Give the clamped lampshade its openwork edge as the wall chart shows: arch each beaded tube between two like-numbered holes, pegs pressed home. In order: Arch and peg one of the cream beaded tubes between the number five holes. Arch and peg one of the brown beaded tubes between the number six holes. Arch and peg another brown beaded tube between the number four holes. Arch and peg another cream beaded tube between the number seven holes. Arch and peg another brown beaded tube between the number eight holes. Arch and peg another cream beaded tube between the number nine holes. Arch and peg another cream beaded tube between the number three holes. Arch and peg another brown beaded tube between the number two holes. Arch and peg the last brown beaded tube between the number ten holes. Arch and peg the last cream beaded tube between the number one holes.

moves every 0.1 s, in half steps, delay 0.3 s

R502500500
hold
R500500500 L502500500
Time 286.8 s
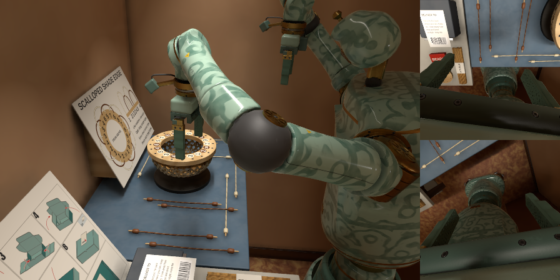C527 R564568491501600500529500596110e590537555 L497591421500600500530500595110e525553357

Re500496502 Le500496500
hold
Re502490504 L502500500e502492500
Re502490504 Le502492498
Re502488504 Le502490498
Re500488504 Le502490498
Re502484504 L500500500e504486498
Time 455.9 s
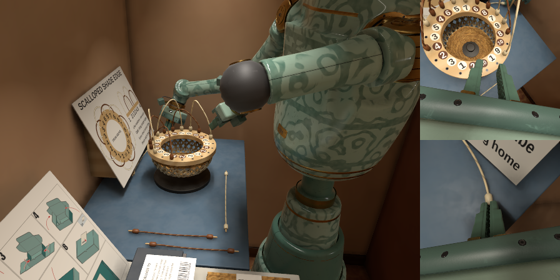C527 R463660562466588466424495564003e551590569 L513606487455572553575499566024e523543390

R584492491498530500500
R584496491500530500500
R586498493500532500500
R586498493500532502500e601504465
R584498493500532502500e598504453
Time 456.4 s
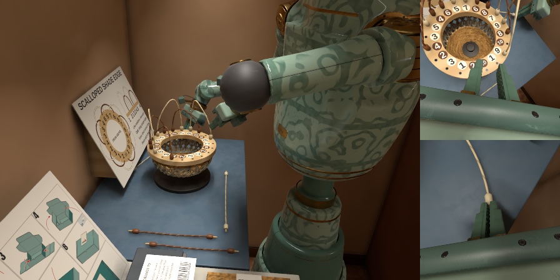C527 R485658560458588476442495582003e579591572 L513606487455572553575499566024e523543390

R588500493500534500500e596502443
R586500493500534500500
R586502493500534500500
R586502493502534500500
R578502492502532500500
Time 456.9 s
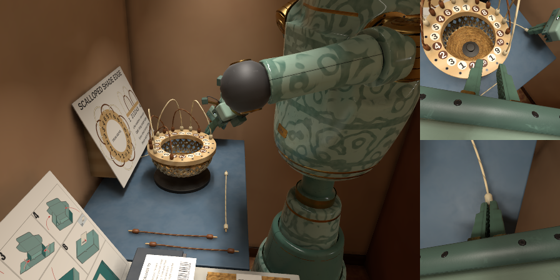C527 R508657557452587489470495595003e605591560 L513606487455572553575499566024e523543390

R566504493502528500500
R554510494500524500500
R542512495500518500500
R532510497500514500500
R524508497500510500500
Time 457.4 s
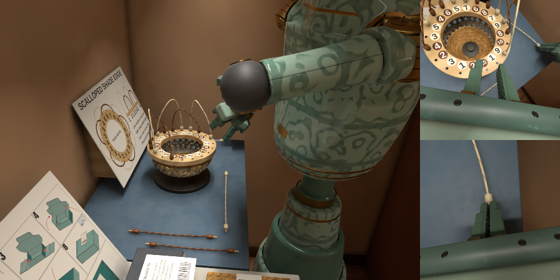C527 R527658554451587503497495600003e622588541 L513606486455572553575499566024e523543390

R514504498500506500500
R506502499
hold
hold
hold
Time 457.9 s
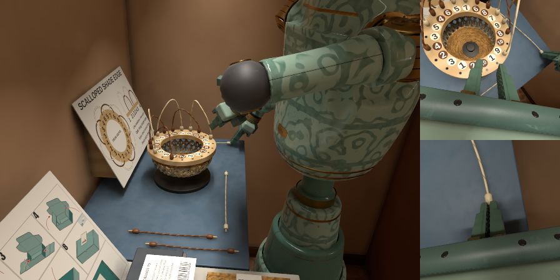C527 R532660554452587507505495600003e625586535 L513606487455572553575499566024e523543390

R500500500500500500517
hold
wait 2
R506488499 L501496490
R516468496502498500500 L501492474
R513454493504494502500 L503486453
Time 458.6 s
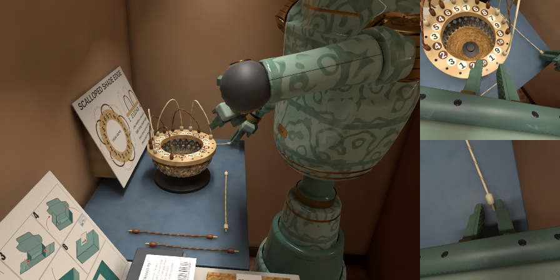C527 R532660554452587507505495600020e625586535 L513606487455572553575499566024e523543390

R497452490508488501500 L503480437
R477460488512480503504 L502478429e521468429
R456470487517472504500 L502478425e526464427
R444478486519470504500 L503480433
R440478486519470504500 L502484447
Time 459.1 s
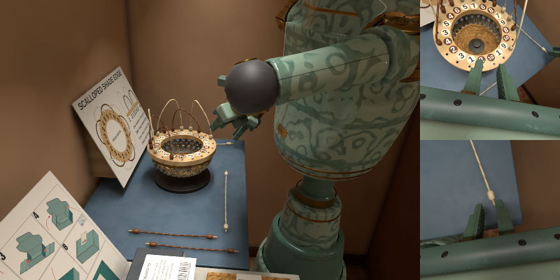C527 R533651552451587508499490600022e629583536 L514603475455572553575499566024e526539377

R440478486519470504500e463524526 L502490466
R442478486519468504500e463522528 L500496486
R442480486519468504500
R442478486519470506500 L500500500
R444478486519470504500
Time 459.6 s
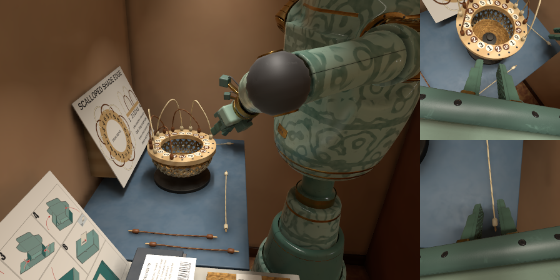C527 R518645549445583507472473592024e620589544 L514599461455572553575499566024e532533365

R444478484519468504500
R448480487517472504500
R459484490513478505500
R473490493508486503500
hold
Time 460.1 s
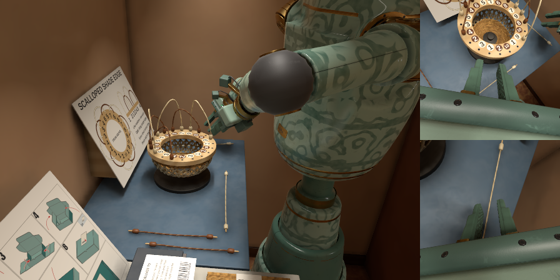C527 R503639545440579505449456574024e607593554 L514599461455572553575499566024e532533365

hold
hold
R500498500
B500500499
B500503492
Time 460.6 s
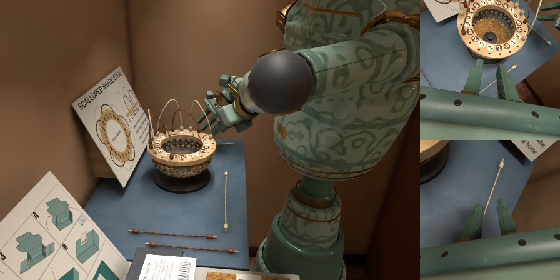C527 R498638544438578504443452567024e604593556 L514599461455572553575499566024e532533365

B501507479
B502512465
B502516451
B503520440
B503522433
B504524428
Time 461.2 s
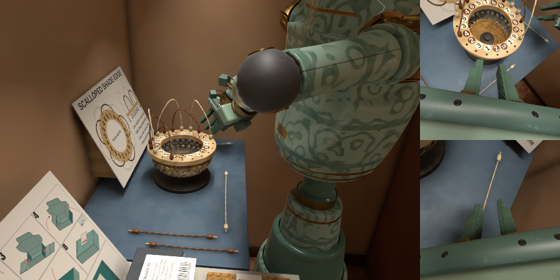C527 R504637548438578508449452571024e613593550 L514599464459572556580499560024e522533367

B504524428
R500500500 B504523430
B503521436
B502518445
B502515457
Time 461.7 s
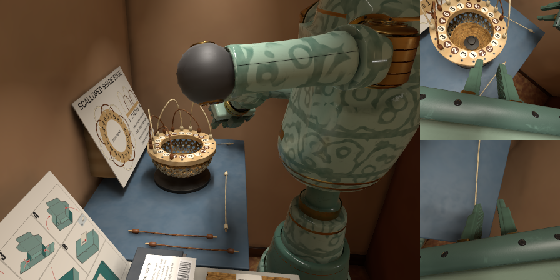C527 R528637556442578524469452582024e634593530 L515599472475572565593499537024e498533376

B501510471
B500505486
hold
hold
hold
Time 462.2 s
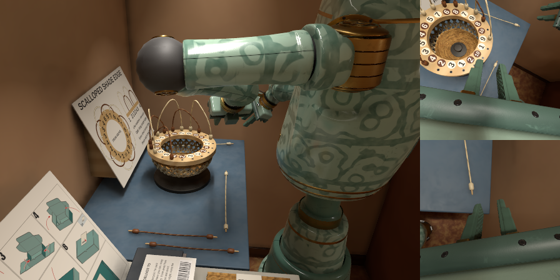C527 R543637557447578533482452586024e642593517 L517599477486572568598499522024e487533384

hold
R492500499506494499500 L497488488492500501500
R482500498512486497500 L491476477482500500500
R472502499515478494500 L488464465472500501500
R466502498519472494500 L485456455466498502500
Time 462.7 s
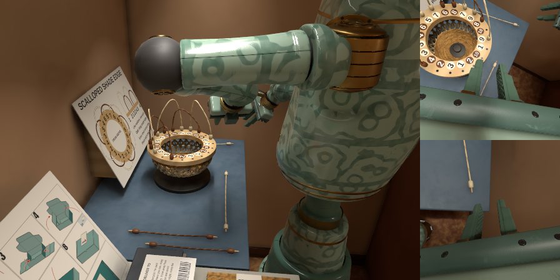C527 R543637557447578533482451586024e642594517 L518599477486573567598499522024e487531384

R461502496524470495500 L482452450462498502500
R463502496524470495500 L482452450460500500500
R463500496523470493500 L484450449460500500500
R463500496523470493500 L482448450460498500500
R461502496521468494500 L482448448460498502500
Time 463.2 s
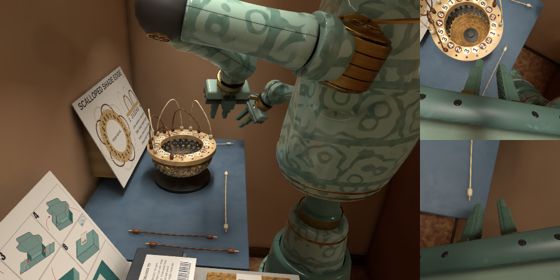C527 R535638557442574534462439569024e638594526 L514588466484588544597507521024e491502386

R461502496521470494500 L484450447460498502500
R463502494523470493500 L484448447460500500500
R463502494524470495500 L484448447460500500500
R463502494522470496500 L484446447460498500500
R463500496521470494500 L484448449462498500500
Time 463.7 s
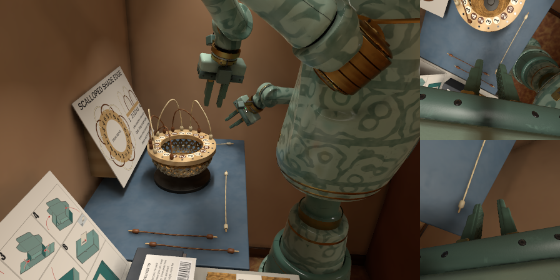C527 R525639556437571533442430541024e631593536 L509575452482598510597516518024e503482386

R463500496523470493500 L487456457468500501500
R463502494523470493500 L490466467474500501500
R463502492521468494500 L494480481
R463504494521470494500e467492528 L497494492494500501500
R463504494522470496500e466494524
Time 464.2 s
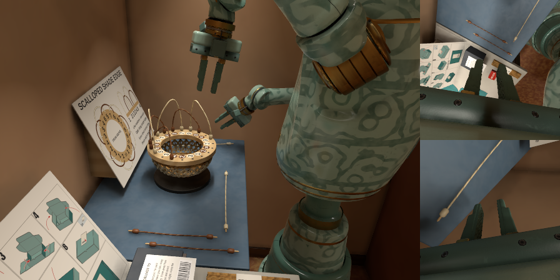C527 R515640555432567529431428506024e623591546 L505562439482596479597521512024e511472388

R463502494524470495500e465490526
R463502494523470493500e463486528
R465502494521470494500e463486526
R465502494521468494500e463486526
R465502492521470494500
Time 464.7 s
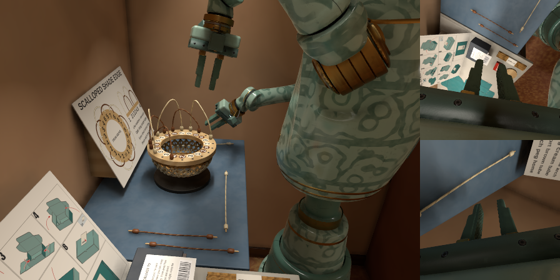C527 R505641554428565524431434471024e614589553 L504561438481595475597522512024e511472389

R463502494523470493500
R465504494523470493500
R465504494521470494500
R465504494522470496500
R465504494522470496500
